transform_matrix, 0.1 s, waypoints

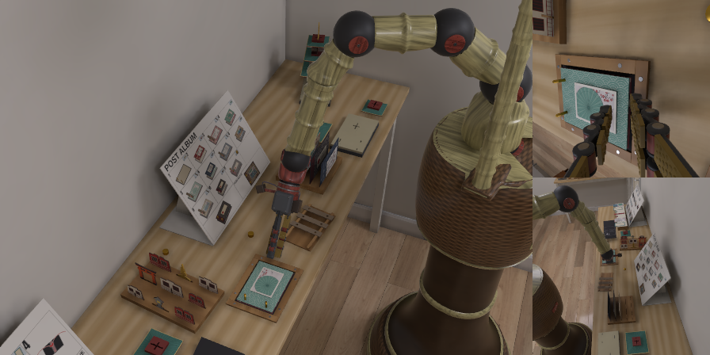R 413 504 52, -15 57 -81, 26 -77 -59, 22. Base. Camera -338 1459 1447, 46 -57 -67, -79 -62 -1
matrix: 0.955 0.259 -0.146 0.413 0.295 -0.766 0.570 0.504 0.036 -0.588 -0.808 0.052; gripper: 0.022
base: 0.000 0.000 0.000

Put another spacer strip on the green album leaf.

matrix: 0.849 0.514 -0.127 0.410 0.507 -0.722 0.471 0.476 0.150 -0.464 -0.873 0.072; gripper: 0.049
base: 0.000 0.000 0.001
